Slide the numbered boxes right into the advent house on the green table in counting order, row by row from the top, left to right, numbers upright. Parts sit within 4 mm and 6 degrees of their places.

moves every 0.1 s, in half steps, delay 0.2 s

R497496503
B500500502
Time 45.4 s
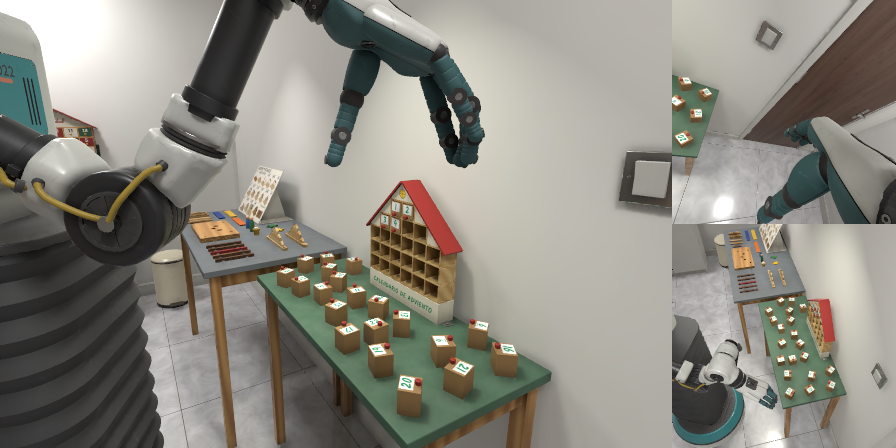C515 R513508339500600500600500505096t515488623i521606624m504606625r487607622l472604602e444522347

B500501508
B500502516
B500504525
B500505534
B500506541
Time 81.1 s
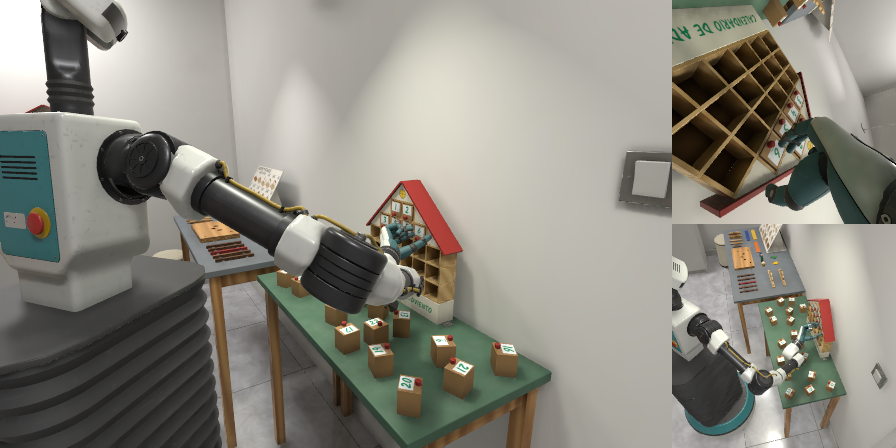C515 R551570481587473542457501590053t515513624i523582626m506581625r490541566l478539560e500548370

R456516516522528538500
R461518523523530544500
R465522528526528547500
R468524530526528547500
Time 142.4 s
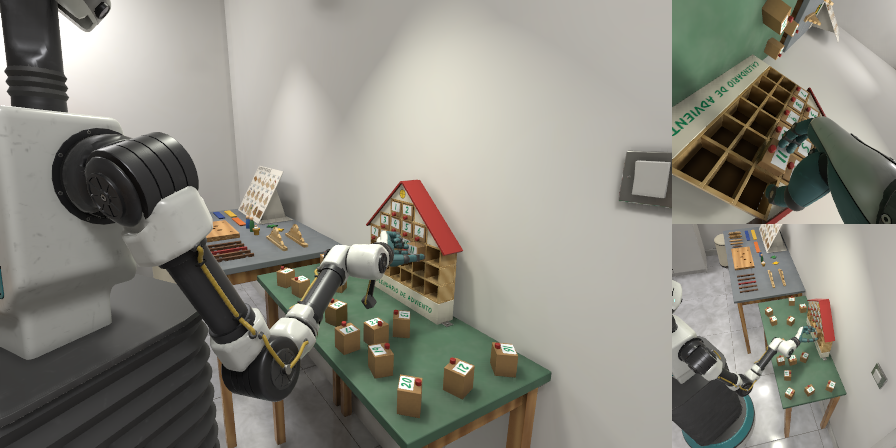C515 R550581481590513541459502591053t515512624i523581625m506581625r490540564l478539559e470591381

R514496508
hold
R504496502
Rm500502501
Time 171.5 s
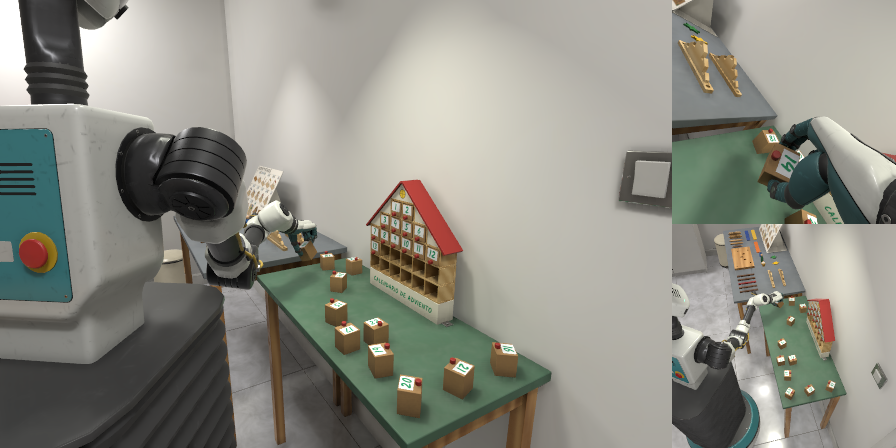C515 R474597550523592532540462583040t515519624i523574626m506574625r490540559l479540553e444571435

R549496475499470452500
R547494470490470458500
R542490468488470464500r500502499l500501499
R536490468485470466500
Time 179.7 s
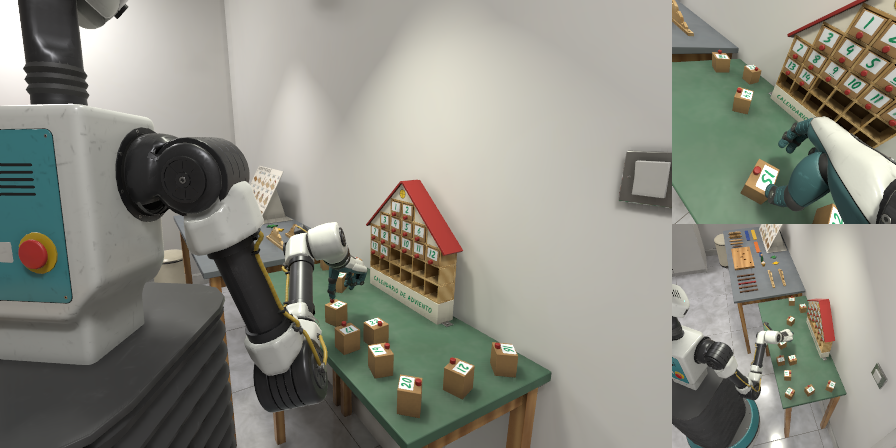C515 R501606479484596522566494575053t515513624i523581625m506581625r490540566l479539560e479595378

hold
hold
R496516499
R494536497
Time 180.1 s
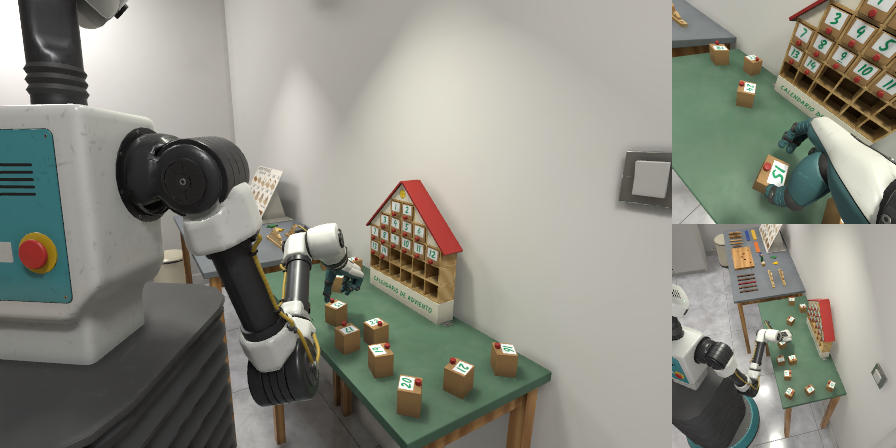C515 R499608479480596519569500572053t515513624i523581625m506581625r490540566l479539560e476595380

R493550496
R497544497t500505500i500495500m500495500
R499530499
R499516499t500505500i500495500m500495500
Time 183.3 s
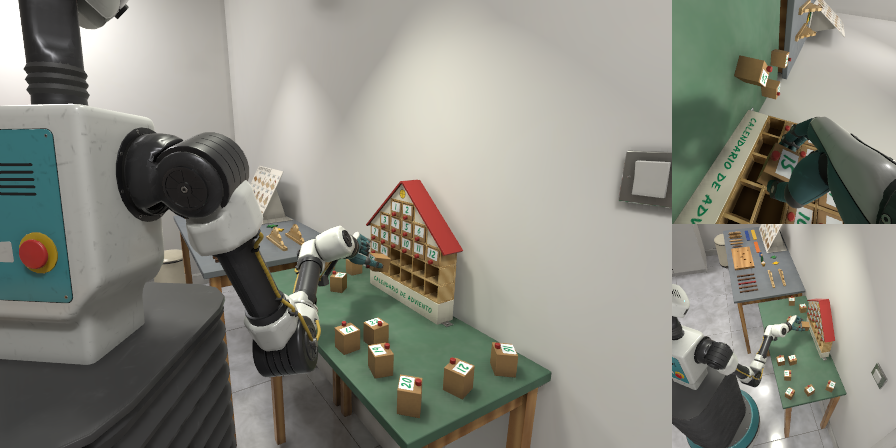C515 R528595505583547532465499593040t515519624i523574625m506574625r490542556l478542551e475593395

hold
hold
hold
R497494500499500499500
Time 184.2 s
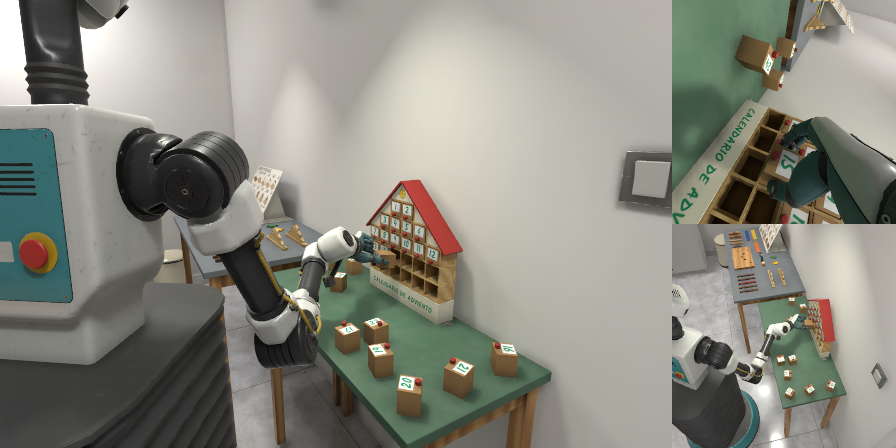C515 R531594508586541531465502594040t515519624i523574625m506574625r490542556l478542551e476592399

R510490510501500499500
R510492510501496496500
R517498505504490490500
R524504501508484486500
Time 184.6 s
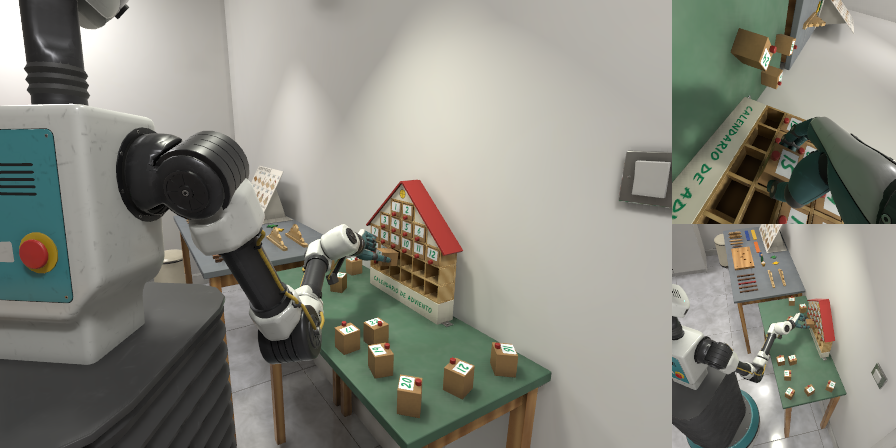C515 R533593510586541531465502594040t515519624i523574625m506574625r490542556l478542551e477591401

R528508499511480483500
R527506501509482484500
R517502500504488490500
hold
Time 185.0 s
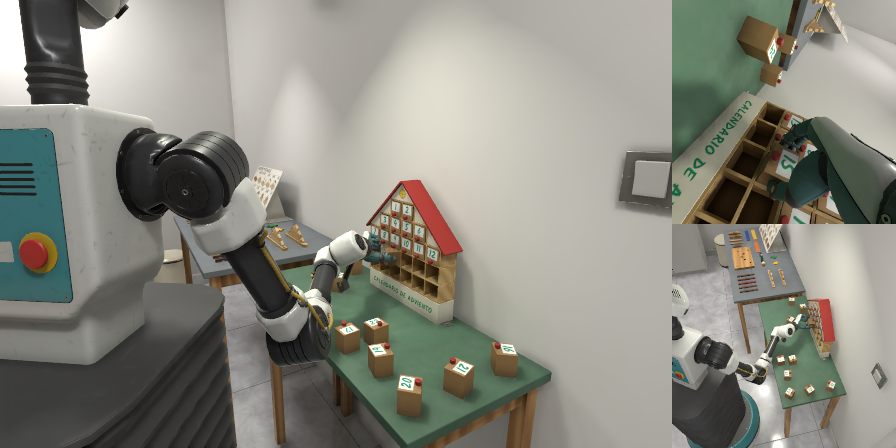C515 R538594511585531542456501590040t516519625i523574625m506574625r490542556l478542551e483590396

hold
hold
hold
R500498500t500514497i500494499m500494498
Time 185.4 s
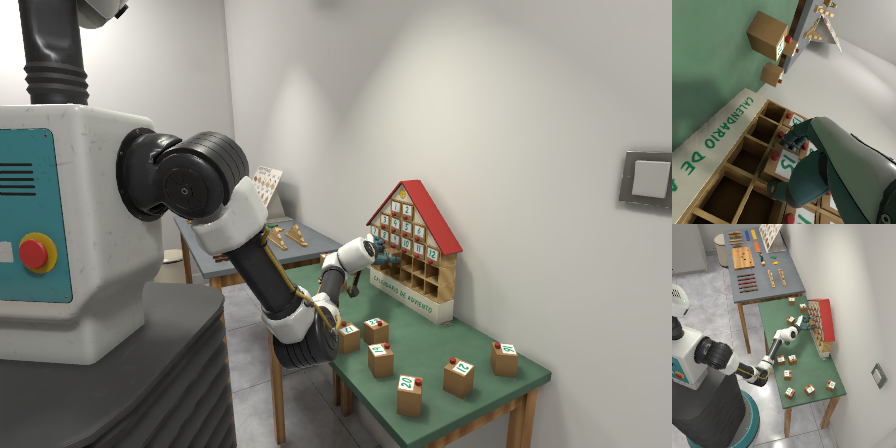C515 R540594512585528545452501588040t516519625i523574625m506574625r490542556l478542551e484590396

Rt500505500i500498500m500498500
Rt500499500i500501500m500501500
R496500499t500497500i500503500m500503500
R486500492t500496500i500505500m500506501
R471498487500502500500t500496499i500506500m500507500r500500503l500498504
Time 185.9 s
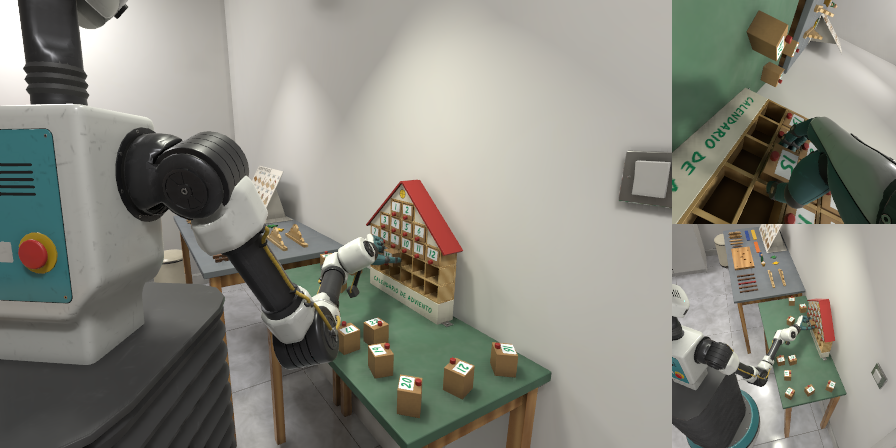C515 R540595512585528545452501588042t515517625i523574625m506574625r490542556l478542551e484590396

R458494477500504500500t500497500i500504500m500504500r500499504l500499503
R455492474501506499500t500499500r500498507l501498506
R474492467500508500500r500500504l500500503
R500486465500508500500r500500504l500500503
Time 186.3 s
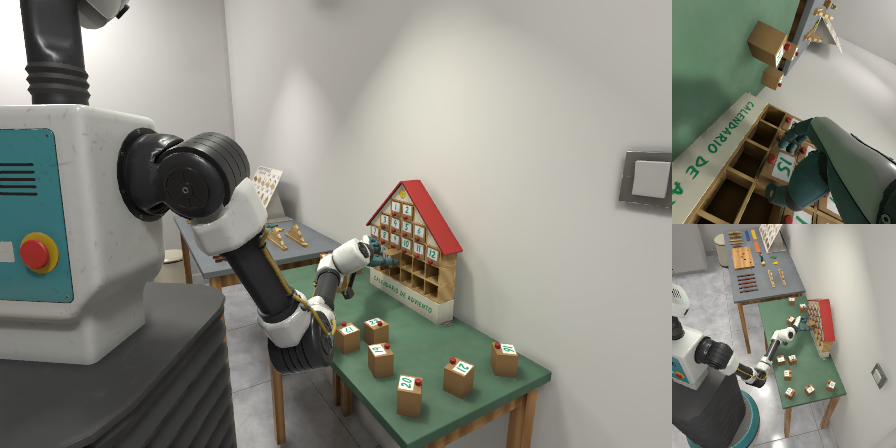C515 R535595509585528544454502589053t515512624i523581625m506581625r490542559l478541554e480592392

R526488475r500500502l500500502
R538490495r500500502
R538494509r500500502
R533494515l501500501
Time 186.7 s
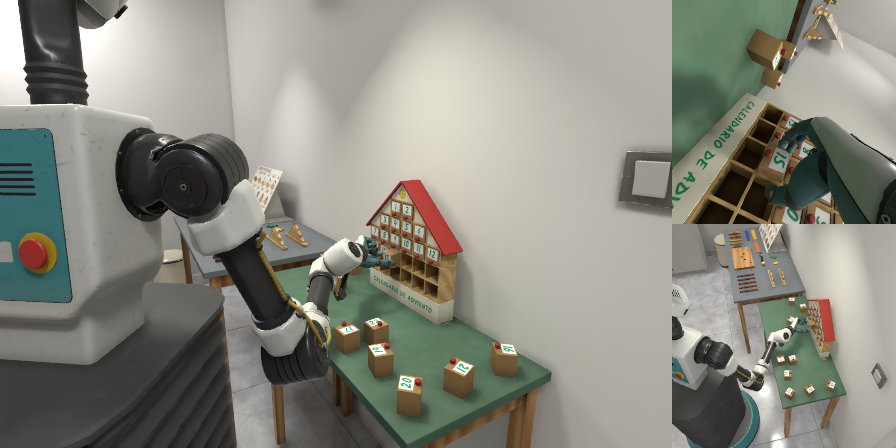C515 R534593504587528541457501590053t515512625i523581625m506581625r490541564l478540557e481593389

R523494514r500499501
R514496508r500499501
R507496501l500499501
hold
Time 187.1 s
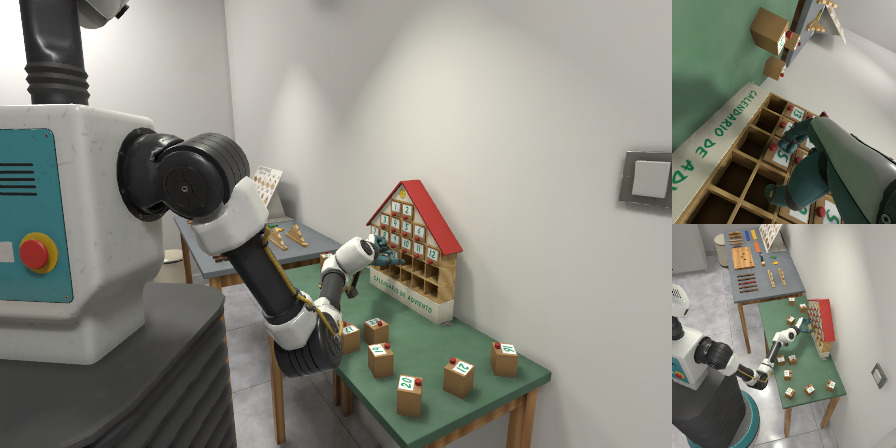C515 R541593506587528540458502591053t515512625i523581625m506581625r490541566l479540559e486590392

hold
Rm500502501
Rm499502502
R499496499
R489496495
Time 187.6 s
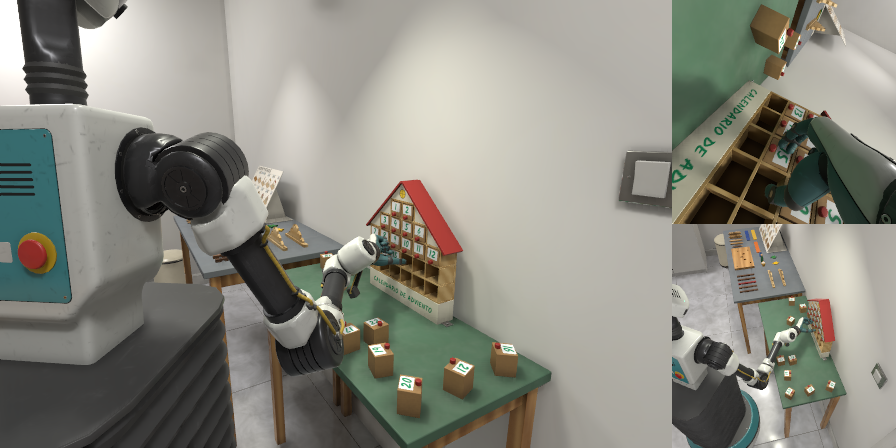C515 R542593506587528541457501590053t515512625i523581625m507580624r490540566l478539560e486590392

R479496491
R464496485
R464500480499494501500m500499499
R472508477496480504500
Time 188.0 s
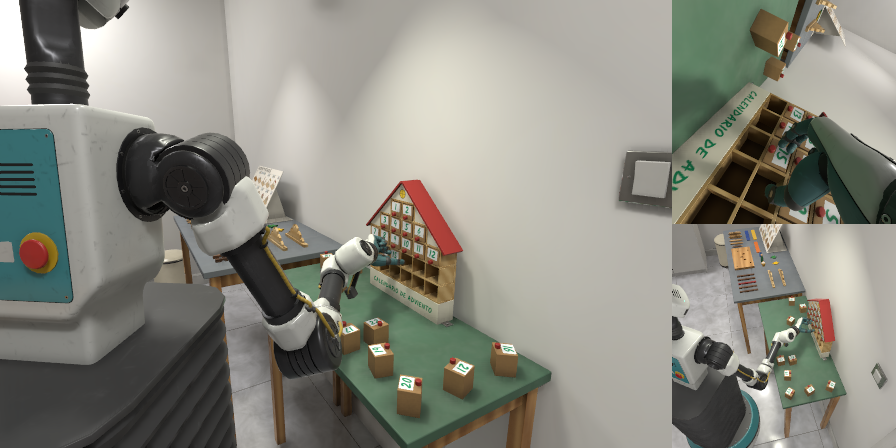C515 R539593505587528540457502590054t515512625i523581625m506582626r490540566l478539560e484591390

R489514473493468507500
R499520472492460512500
R506520473490460513500
R508520474489462514500
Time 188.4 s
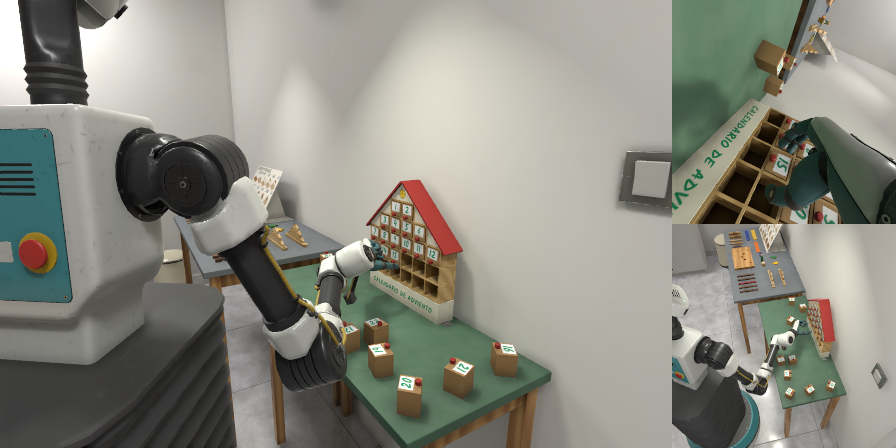C515 R535596501579532551445503583053t515513625i523581625m506580625r490540566l478539560e487591384

R509516473489466514500
R512514470488468516500
R516512468485472519500
R519508468484476520500
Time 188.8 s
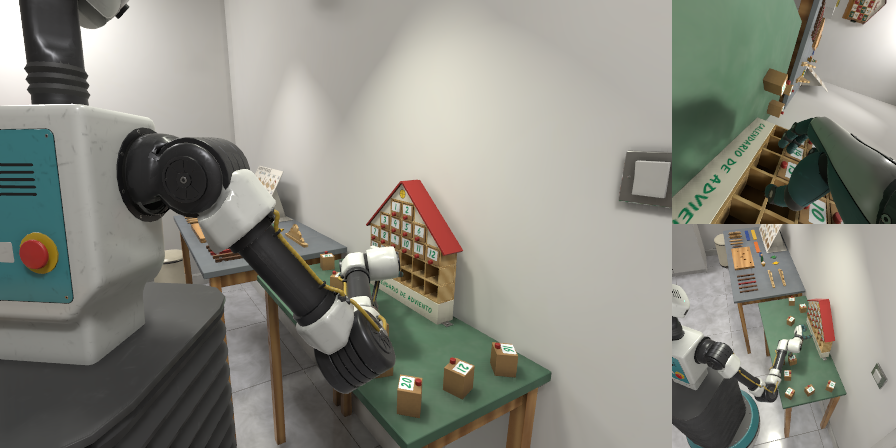C515 R537601496559544568424502565053t515513625i523581625m506580625r490540566l478539560e508578371

R522506465484480523500
R523502461484482523500
R526500455484486526500
R528496450484490529500
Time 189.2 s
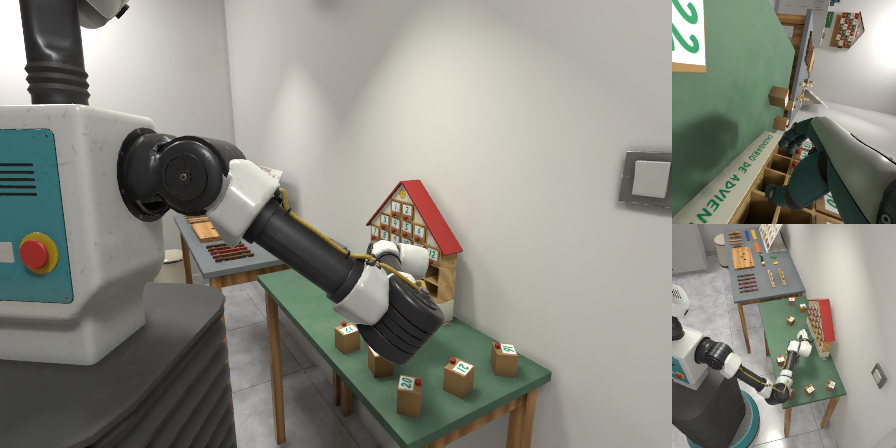C515 R541604490544556570416498555053t515513625i523581625m506580625r490540566l478539560e519566368

R532494443484492532500
R534490438485496533500
R539488430484500537500
R547486421484506540500
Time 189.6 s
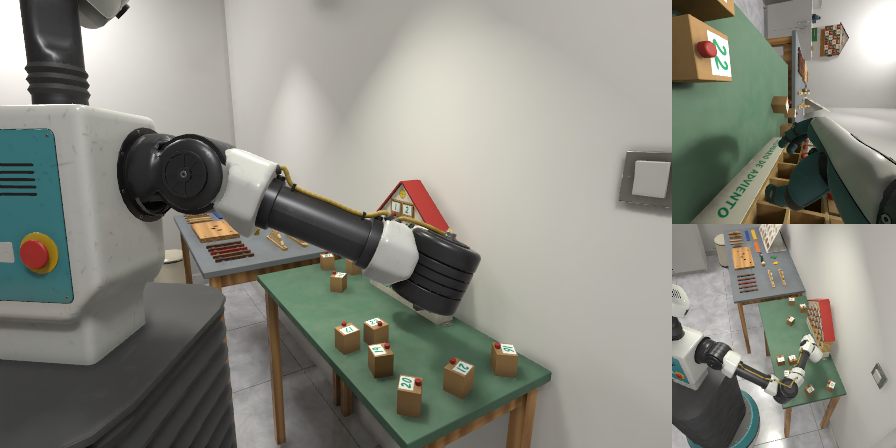C515 R546604480528570566414488550053t515513625i523581625m506580625r490540566l478539560e530548367

R557484411483510544500
R565484408483518547500
R572484406480526547500
R572486409477532547500
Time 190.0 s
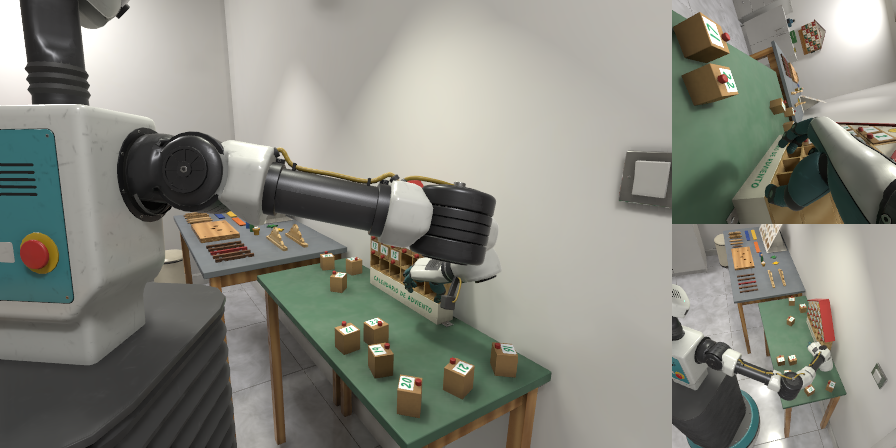C515 R558602463509583555424470557053t515513625i523581625m506580625r490540566l478539560e535530367

R570490415474536545500
R560494422473538540500
R555496428471540536500
R549498434468540533500
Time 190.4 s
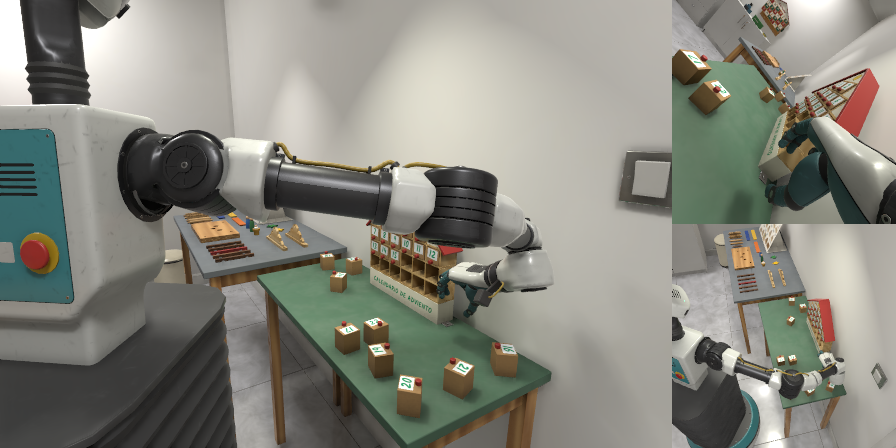C515 R572601446494591541450461578053t515513625i523581625m506580625r490540566l478539560e536526367

R544500439467542532500
R538504445465542528500
R535506448465542525500
R530510454465544522500
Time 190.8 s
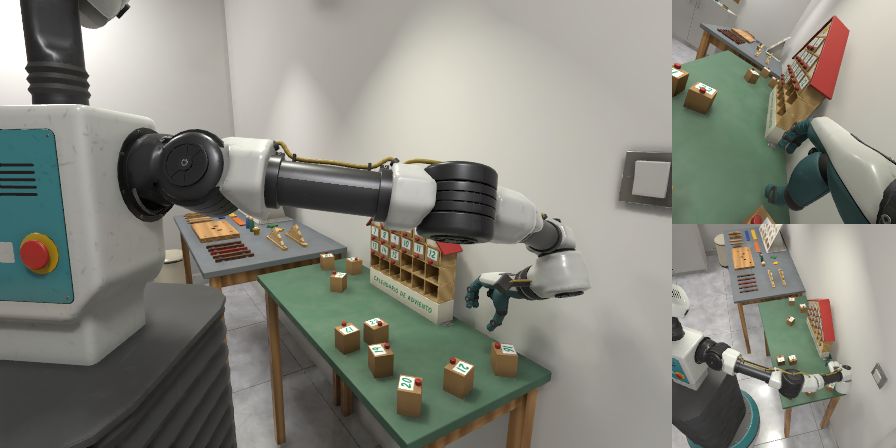C515 R580602435483595527478470593053t515513625i523581625m506580625r490540566l478539560e536525367

R527514460465544519500
R520518467468538514500
R512516478476528508500
R504510487487516502500
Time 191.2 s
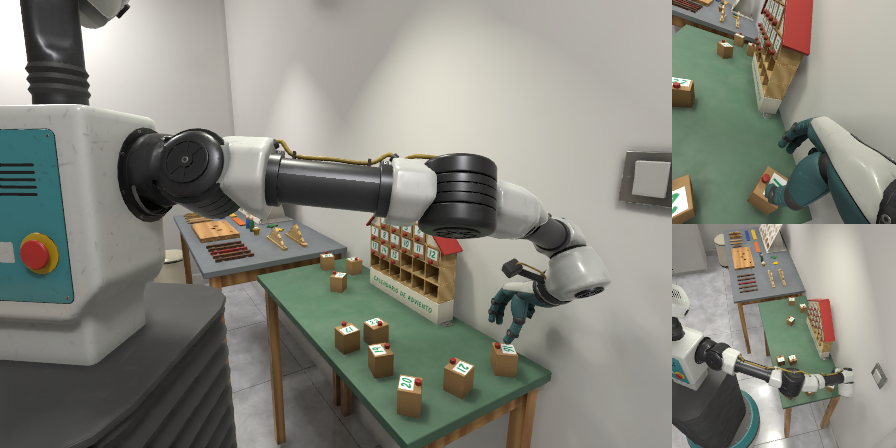C515 R587606425474596509512494599053t515513625i523581625m506580625r490540566l478539560e536524367

hold
hold
R491492497500500500500
hold
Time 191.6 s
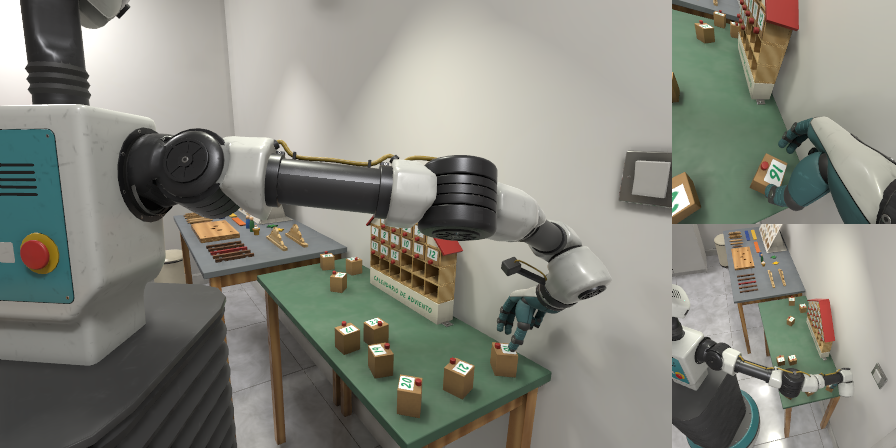C515 R589608424473596506519500598053t515513625i523581625m506580625r490540566l478539560e536524367

hold
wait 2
R489500495
R484508493
R484518493
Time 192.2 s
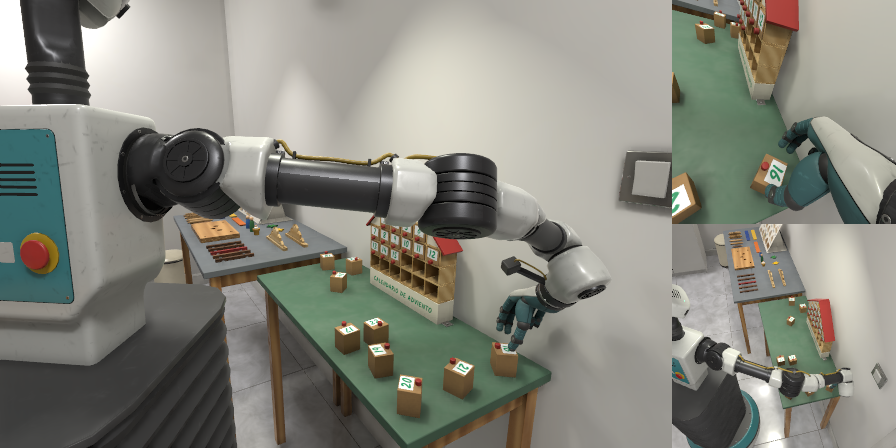C515 R589608423473596506519500598053t515513625i523581625m506580625r490540566l478539560e536523367

R490524496
R494534497
R496536499t500505500i500495500m501495500
R493530499
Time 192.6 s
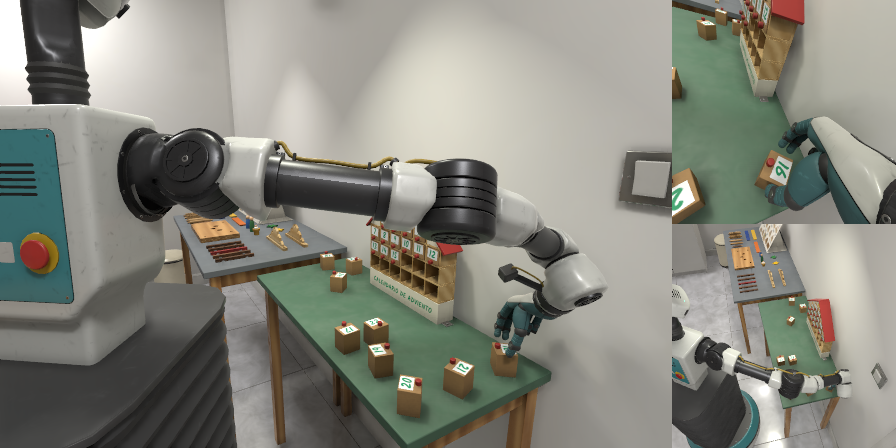C515 R587612423473596505519500598053t515513625i523581625m506580625r490540566l478539560e536526366

R493516499i500495500m500495500
R493504499t500504500i500495500m500495500
Rt499500500i500495500m500499500
Rt500503500i500499500m500499500
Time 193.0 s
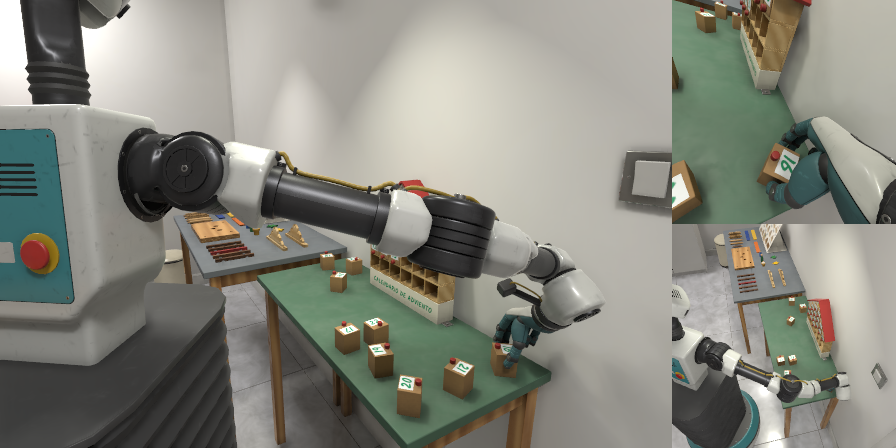C515 R587619423473596506519500598045t516516625i523576625m507576625r490540566l478539560e534536365

R494492497t500510498i500497499m500496499r500500498l500500498
R496482496t501518497i499495499m500493498r500500497l501500497
R492468500500498500500t501518497i499493499m500492498
R472446512506490511500t501517497i499490499m499490498r500500497l501501497
